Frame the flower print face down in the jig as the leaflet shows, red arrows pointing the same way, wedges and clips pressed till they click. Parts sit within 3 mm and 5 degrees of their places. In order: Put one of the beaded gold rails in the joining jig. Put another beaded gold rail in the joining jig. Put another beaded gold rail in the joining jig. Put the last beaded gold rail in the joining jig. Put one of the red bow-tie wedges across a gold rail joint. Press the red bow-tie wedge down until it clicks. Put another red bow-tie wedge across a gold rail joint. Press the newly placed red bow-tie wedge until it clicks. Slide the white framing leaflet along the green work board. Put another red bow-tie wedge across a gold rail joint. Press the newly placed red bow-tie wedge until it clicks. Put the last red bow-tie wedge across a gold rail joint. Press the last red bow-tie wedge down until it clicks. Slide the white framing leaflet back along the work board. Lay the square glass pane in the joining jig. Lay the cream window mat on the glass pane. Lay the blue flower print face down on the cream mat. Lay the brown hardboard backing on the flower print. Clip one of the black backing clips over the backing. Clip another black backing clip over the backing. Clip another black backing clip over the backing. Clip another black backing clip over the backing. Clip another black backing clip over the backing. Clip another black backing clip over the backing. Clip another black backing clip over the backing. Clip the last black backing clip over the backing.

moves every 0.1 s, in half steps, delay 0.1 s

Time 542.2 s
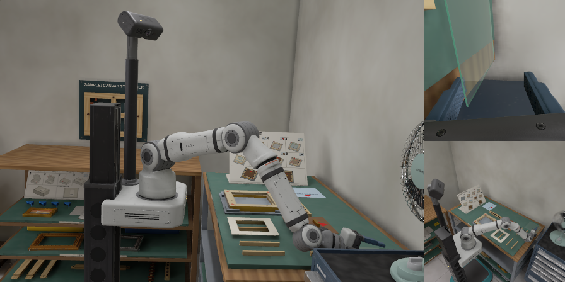C509 R634629531597524508524403503065e526550568

R500498500500500500460
R498500500500500500460
R498498500500500500460
R500500500500500500466
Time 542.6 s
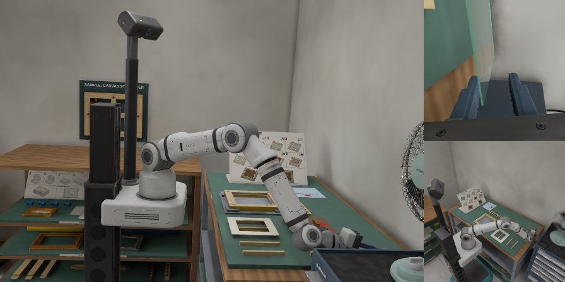C509 R633629531597524508524403503029e526549568

hold
hold
hold
hold
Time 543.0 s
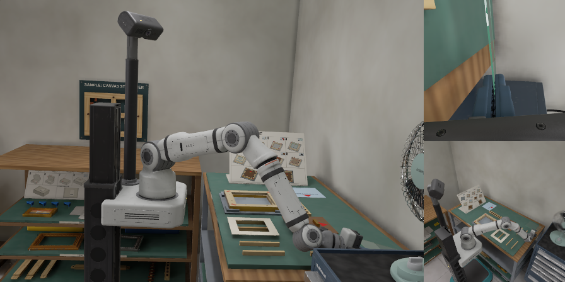C509 R634629531597524508524403503001e526550568

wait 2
R498476500
R496454506
R488436525500494498500
R476438555500486500500
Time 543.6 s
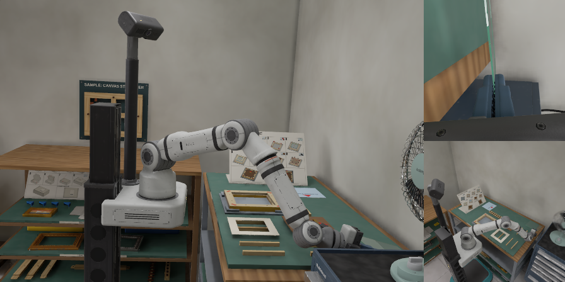C509 R633625532597524508524403503001e525546569

R462458586500472500500
R451478613502460500500
R442496627502454502500
R439498632500454502500
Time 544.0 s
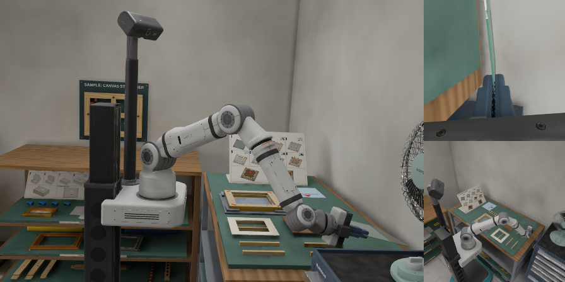C509 R626616548594524525523403507001e522534573

R437498634500454500500
R439496632500454500500
R437498632500454502500
R435498632500454502500
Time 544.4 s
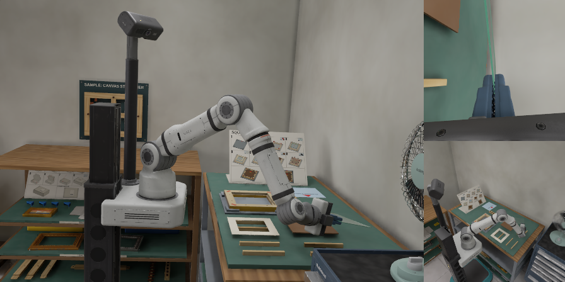C509 R614616574581526553521403515001e520527578

R435496632500454500500
R436498630500454500500
R434498630500454502500
R434498628500454502500
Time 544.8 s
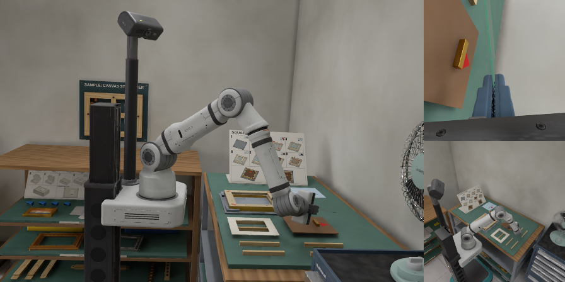C509 R601616601560528575516404522001e521522585

R434496628500454500500
R432498626500454500500
R432498626500454502500
R432498624500456502500
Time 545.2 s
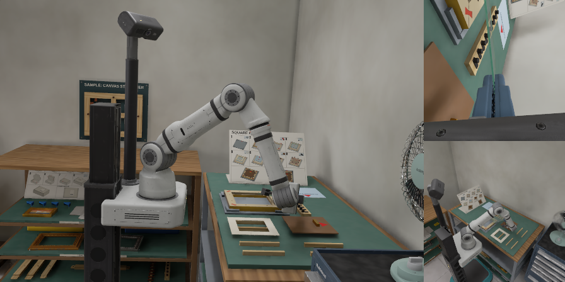C509 R587615627533529590509404528001e524519595

R434498622500456502500
R437498614500458500500
R450498589500466500500
R464498562500476500500
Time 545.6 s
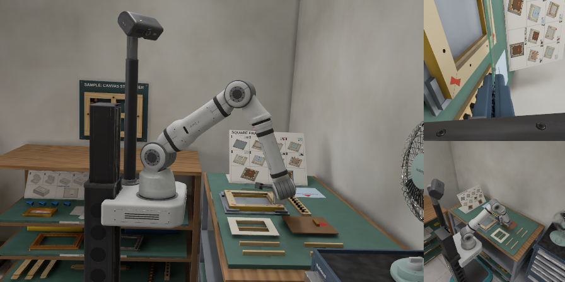C509 R573615651505531595501405531001e527516608

R480498531
R493498512
hold
hold
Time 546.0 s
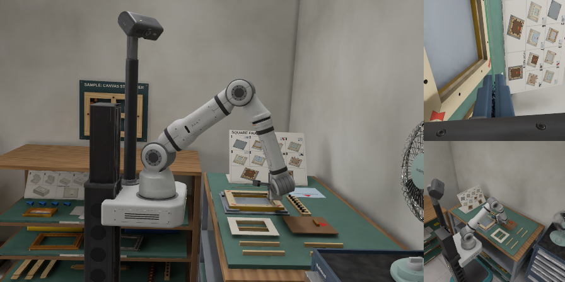C509 R568615660495531595497405531001e527515613

R503510492503494508500
R507520486505490514500
R507524486
R504518494502498506500
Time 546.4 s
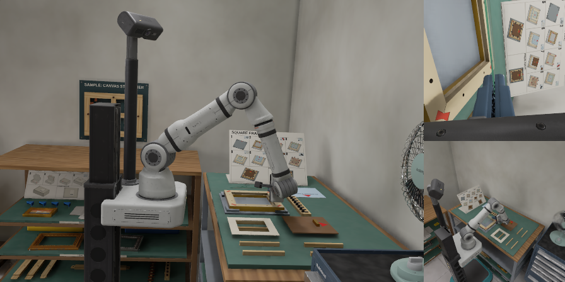C509 R569617658490529595501404530001e530519612

R500512500
R504510502
R506508504500500498500
R502504504500500496500
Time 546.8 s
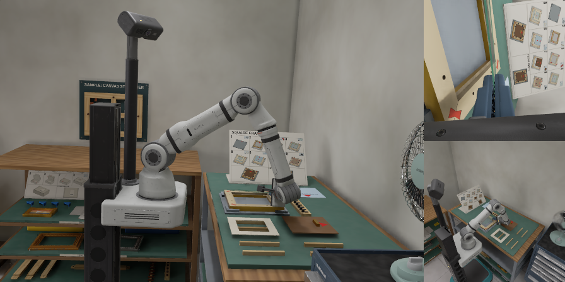C509 R570620658488529595503404529001e532522612

R498504504502500494500
R496504504500500494529
hold
R498500502
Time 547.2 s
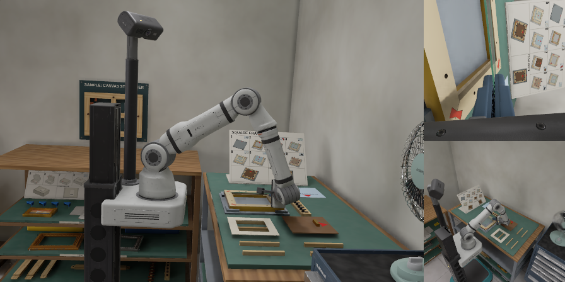C509 R570622659489529595499404529002e533523612

hold
hold
hold
hold
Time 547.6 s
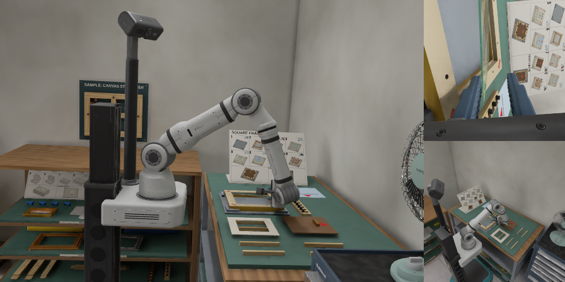C509 R570622659489529595499404529030e533523612

R500502500492500499500
R498506500480500497500
R498508502468502496500
R498512502460502495500
R500514502456502495500
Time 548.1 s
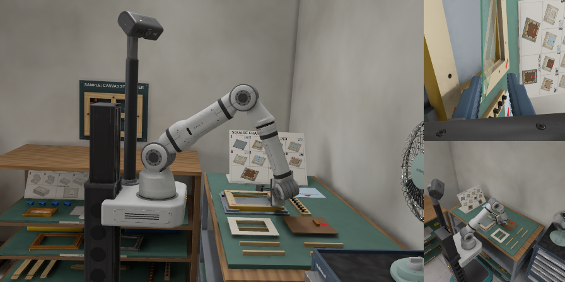C509 R570623659490541591497409541030e530518614

R500514500454502493500
R498512498452502493500
R498512498452500495500
R498512498454500497500
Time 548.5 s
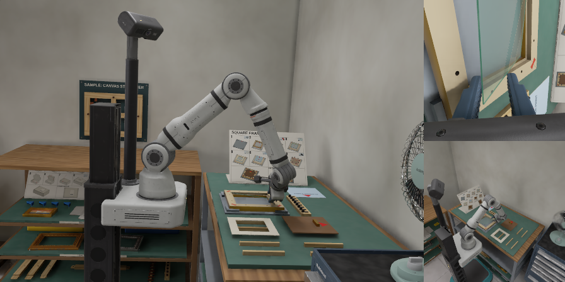C509 R570626659494568573495426567030e522508622

R500512498454500497500
R500510498456500497500
R500508498460500497500
R500504498472500498500
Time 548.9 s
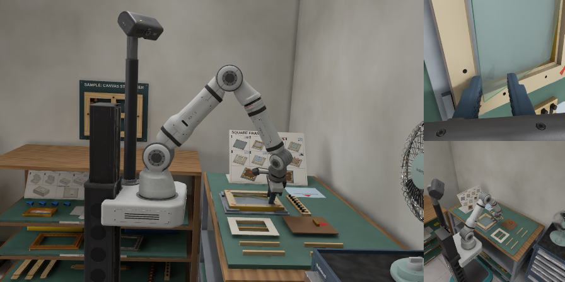C509 R570629659496588548493452588030e516502630

R500502494484498499500
R501496490
R501484488
R501458488
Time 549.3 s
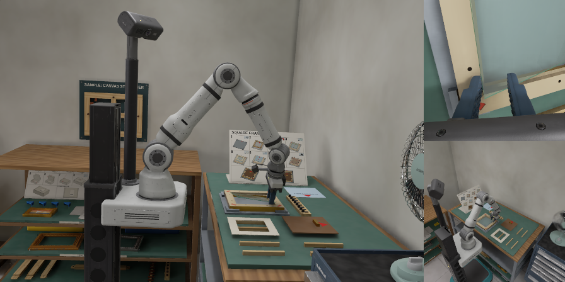C509 R570629658497594535492465593030e514501633

R499436488
R499434490
R501446492
R502470496
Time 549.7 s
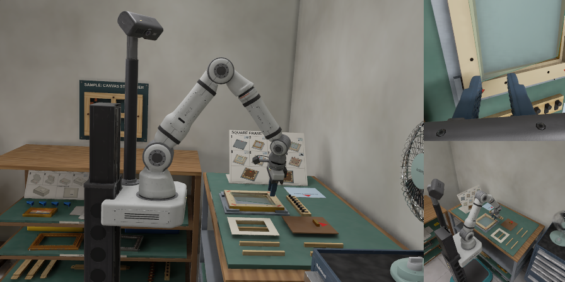C509 R570618655497594535492465593030e507496632

hold
hold
hold
R484506505494502500470
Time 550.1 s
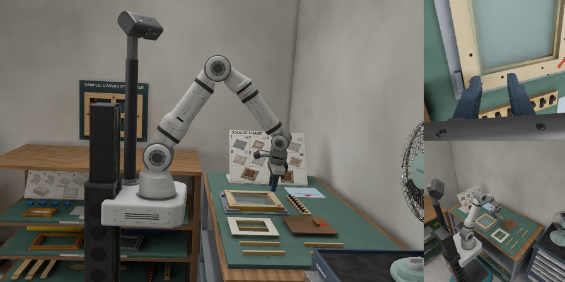C509 R570614655497594535492465593030e505495632

R463512510486502497500
R437522520478500497500
R418528525470500498500
R408532528466500498500
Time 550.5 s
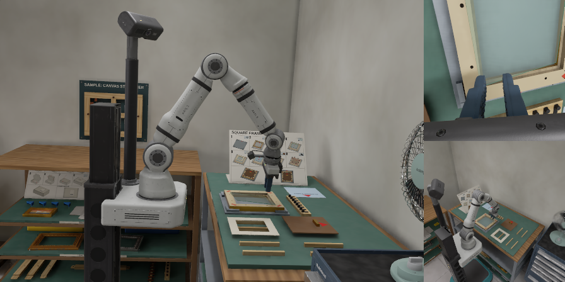C509 R563617657498596527493473596015e501492634

R410530526466502496500
R426524521474502496500
R449518515482500499500
R476508506
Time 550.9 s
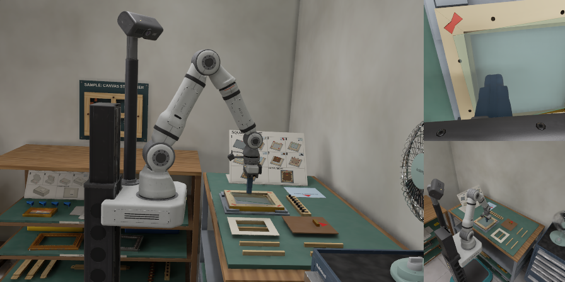C509 R545623662501600504493496600000e493489643

R492502501
hold
hold
R500514500498502502500
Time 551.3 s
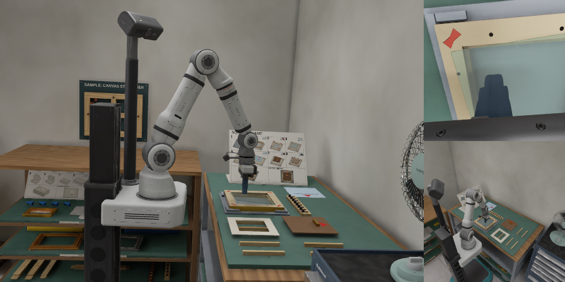C509 R542624662501600501493499600000e492489644

R500526500
R500528500500500502500
R500520500
R500516500
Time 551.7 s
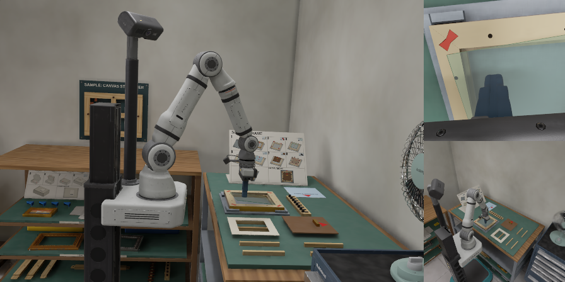C509 R542629663499600500494500600000e496491645

R500516500
R500516500
R498514500
R500508500
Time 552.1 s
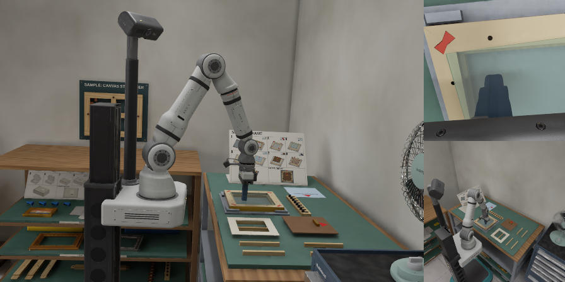C509 R542632663499600500493500600000e499493646

hold
R500508504
R498508506
R497508508
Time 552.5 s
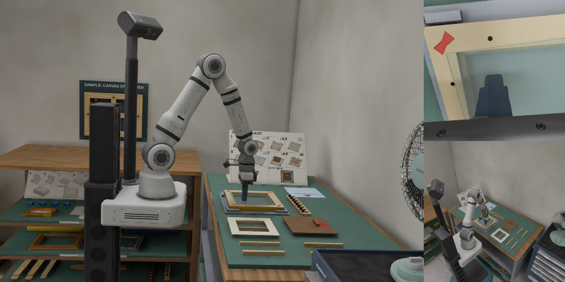C509 R542632663500600500494500600000e499493647

R498504506
R500488504500500502500
R504472506
R519468523
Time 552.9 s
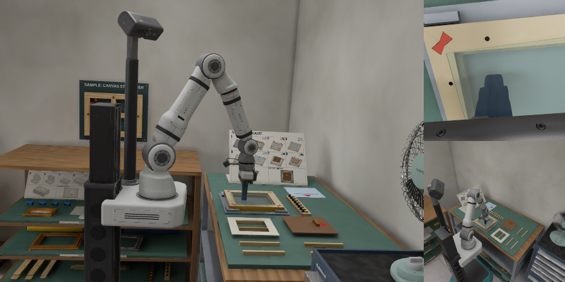C509 R542631664499600500494500600000e498493647

R533480542
R552494561
R560500570
R562500572
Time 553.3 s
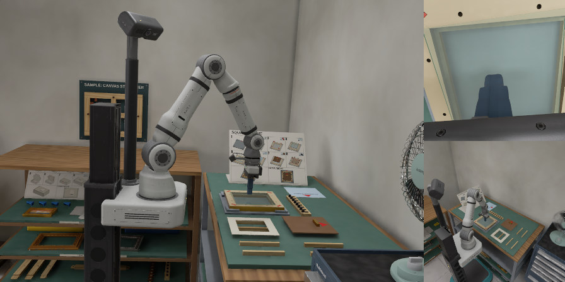C509 R550627673499600500494500600000e499493649

R560502570
R552502561
R541502549
R522500527
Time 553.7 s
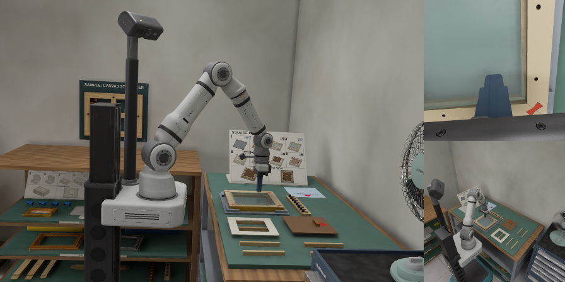C509 R561627687499600499494500600000e506499657

hold
R500498500
hold
hold
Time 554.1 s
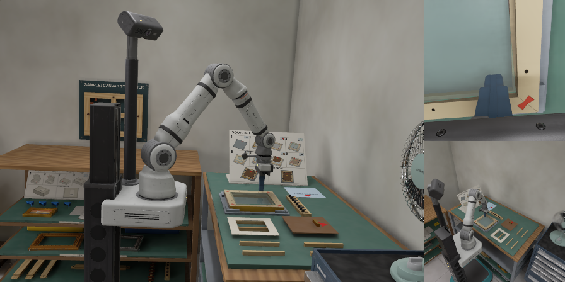C509 R563627689499600500494500600000e507501659

hold
R498512500
R498526502502500498500
R498528502
R498520500
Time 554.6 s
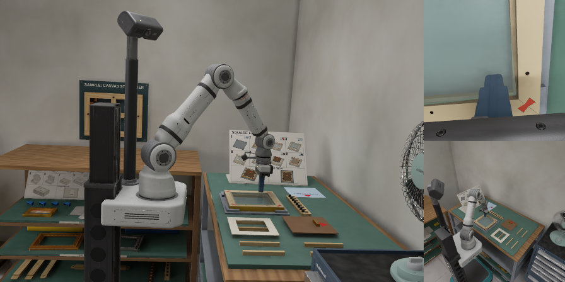C509 R563630689499600500494500600000e508502659

R500516500
R500514500
R500510500
hold
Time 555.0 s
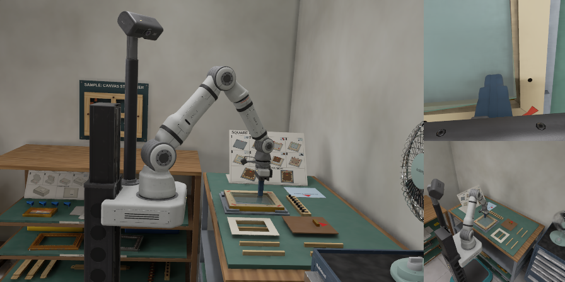C509 R563633689500600501494499600000e510504660

R500506502
R500506506
R501508508
R504508506
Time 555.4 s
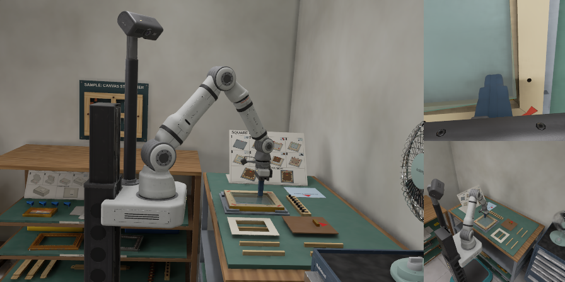C509 R563634690500600501494499600000e510504661

R506506502
R508506501
R510506501
R510506503
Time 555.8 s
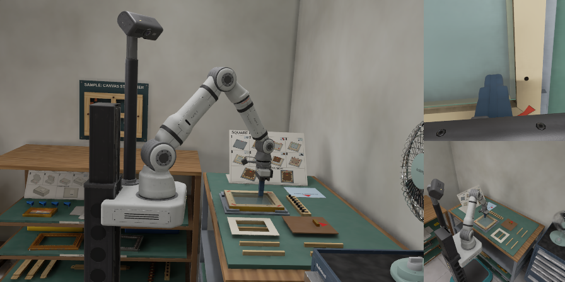C509 R564634690499600501494499600000e511505661

R510508503
R510508503
hold
R504504500
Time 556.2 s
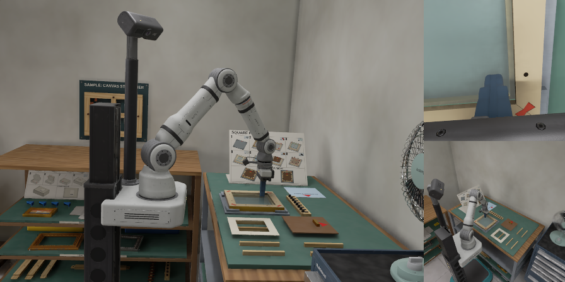C509 R565634691499600501494499600000e512506661

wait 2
R502484500
R500464494500500500540
R488452465500500500540
R476456430500500500540
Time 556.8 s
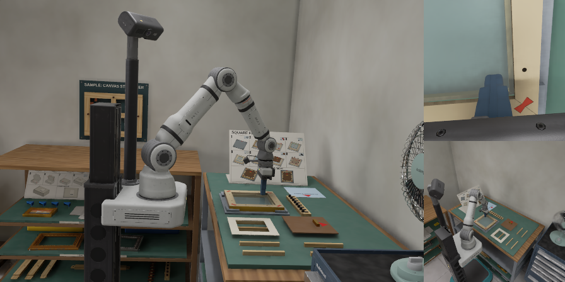C509 R566631691499600501494499600000e510504660

R470470402500500500540
R465486390
R463494383498500500500
R463494383
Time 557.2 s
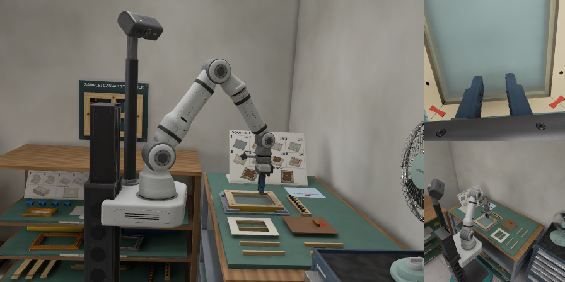C509 R560625673500600501494499600031e503496650

R463492383
R461492383
R461492383
R463494383
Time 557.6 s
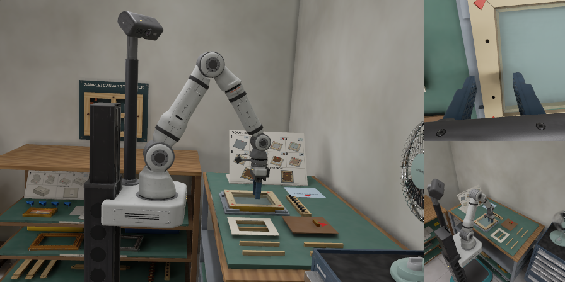C509 R553624648500600501494499600044e497491638

R465494388498502500500
R467494396
R473494418
R484496443
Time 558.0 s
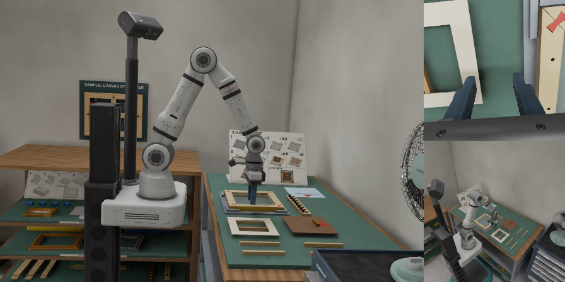C509 R546622625500600501494499600044e491488628

R492498469
hold
hold
hold
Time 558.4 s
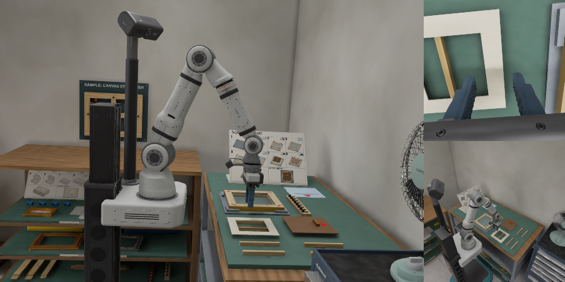C509 R543622617500600500494500600044e490487625

R504520500
R504540500
R504554500
R504554500
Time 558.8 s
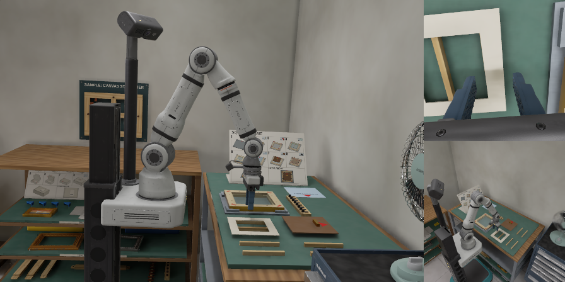C509 R544626618500600500494500600044e494489624

R502548500
R500540500500500500481
R500522500
hold
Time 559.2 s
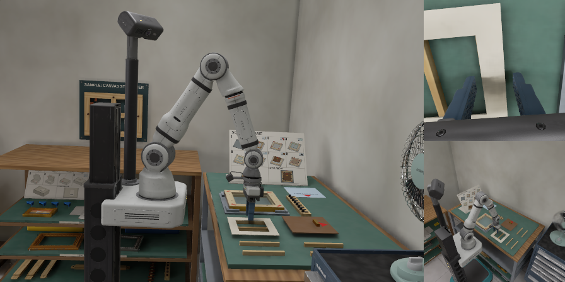C509 R544636618500600500494500600044e503494623

hold
hold
hold
hold
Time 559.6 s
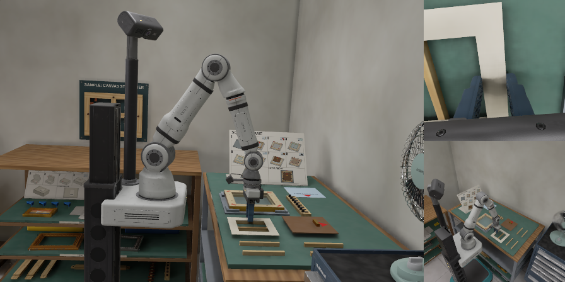C509 R544637617500600500494500600028e504494623

R500500504502500500495
hold
hold
hold
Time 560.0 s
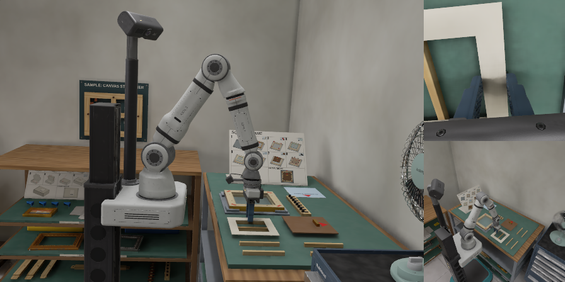C509 R544637617500600500494500600028e504494623

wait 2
R500480504
R501458508500500500500
R504438528
R509438555
R512456589502500500500
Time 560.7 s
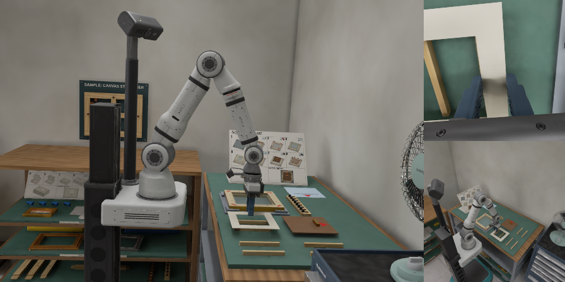C509 R545630619500600500494500600028e498491625

R513480613
R514494623504498500500
R514498625
R514498625504500500500
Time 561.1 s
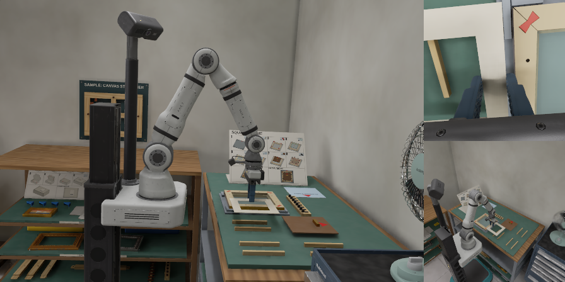C509 R547624641500600500494500600028e494489634

R514498625504500500500
R514496625504500500500
R514496623504500500500
R514498621504500500500
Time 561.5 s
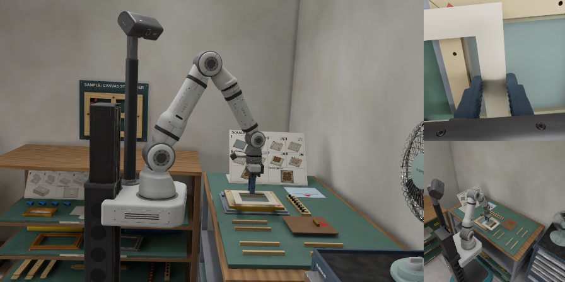C509 R550623666500600502493498600028e496491645

R513504611504500500500
R509520577
R504532536
R501526510
